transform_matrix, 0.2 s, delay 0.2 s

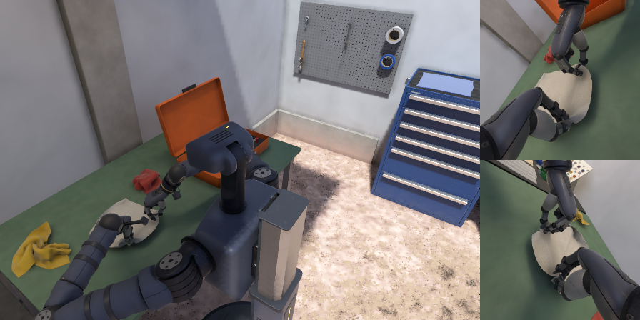R 464 -35 845, 2 2 -100, 63 77 3, 0, tips 16 41 122, 24 55 124, 6 54 124, -10 43 56, -22 42 51. L 467 106 847, 3 -2 -100, -73 69 -3, 1, tips 14 -33 125, 24 -48 125, 6 -51 125, -10 -43 56, -22 -42 51. Base. Camera -342 559 1803, 45 -68 -58, -83 -55 1
right matrix: -0.773 0.634 0.022 0.464 0.634 0.773 0.018 -0.035 -0.006 0.028 -1.000 0.845; gripper: 0.000; thumb: 0.016 0.041 0.122; index: 0.024 0.055 0.124; middle: 0.006 0.054 0.124; ring: -0.010 0.043 0.056; little: -0.022 0.042 0.051
left matrix: -0.688 -0.725 0.026 0.467 -0.726 0.688 -0.023 0.106 -0.002 -0.034 -0.999 0.847; gripper: 0.001; thumb: 0.014 -0.033 0.125; index: 0.024 -0.048 0.125; middle: 0.006 -0.051 0.125; ring: -0.010 -0.043 0.056; little: -0.022 -0.042 0.051
base: 0.000 0.000 0.000

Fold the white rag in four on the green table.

right matrix: -0.783 0.622 -0.002 0.442 0.622 0.783 -0.001 -0.035 0.001 -0.002 -1.000 0.831; thumb: 0.016 0.043 0.121; index: 0.023 0.054 0.124; middle: 0.006 0.052 0.123; ring: -0.011 0.043 0.056; little: -0.021 0.041 0.051
left matrix: -0.688 -0.725 0.006 0.446 -0.725 0.688 -0.006 0.106 0.000 -0.009 -1.000 0.831; gripper: 0.000; thumb: 0.016 -0.047 0.121; index: 0.022 -0.043 0.123; middle: 0.006 -0.046 0.123; ring: -0.011 -0.042 0.056; little: -0.021 -0.041 0.051
